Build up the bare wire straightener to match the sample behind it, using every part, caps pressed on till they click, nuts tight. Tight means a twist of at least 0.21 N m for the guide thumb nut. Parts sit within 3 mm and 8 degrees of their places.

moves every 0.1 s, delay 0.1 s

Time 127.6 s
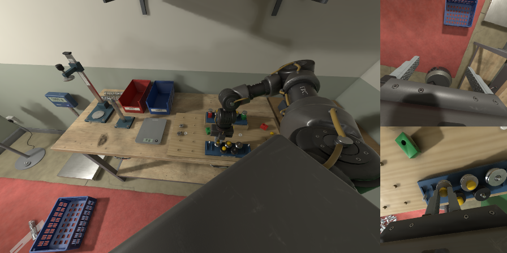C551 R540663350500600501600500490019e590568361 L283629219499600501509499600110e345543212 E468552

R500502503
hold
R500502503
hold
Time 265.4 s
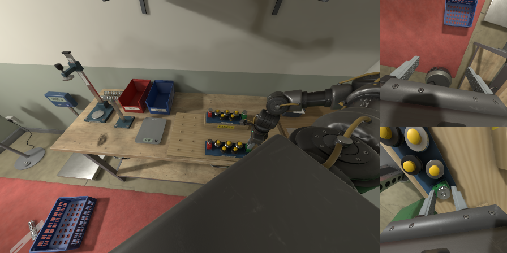C551 R583662344500600501526499596037e628560328 L283628219499600501509499600110e345543211 E468552

R499502501499445500481
R500502502499464500500
R500502501500488499500
R500501501500518500500
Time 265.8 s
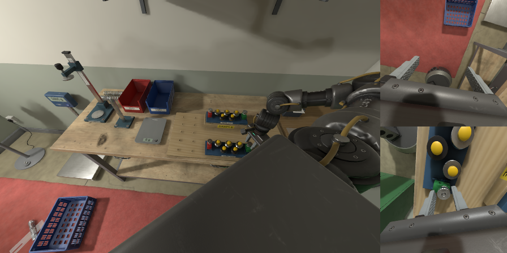C551 R583662344500600500458500591030e628560328 L283628219499600501509499600110e345543211 E468552

R500501501500540500500e511498482 Le501487479
R500502501500552500500
R500502501500556500500
R500502501500557500500
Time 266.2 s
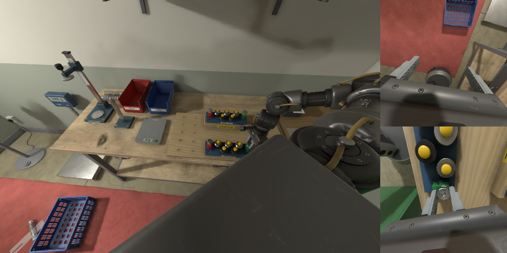C551 R583662344500600500498500600028e628561328 L283628219499600501509499600110e345543211 E468552

R500501501500557500500
R500501501500557500500
R500501501500557500500
R500502501500558500500
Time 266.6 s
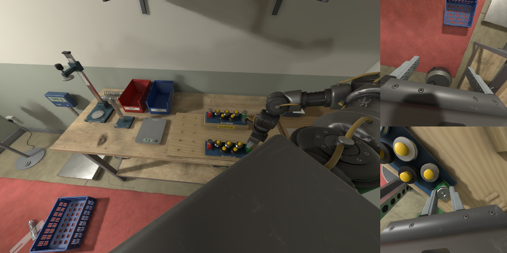C551 R583662344500600500567500574028e628560328 L283628219499600501509499600110e345543211 E468552

R500502501500557500500e511499483 Le501486479
R500502501500557500500
R500502501500557500500
R500502501500557500500
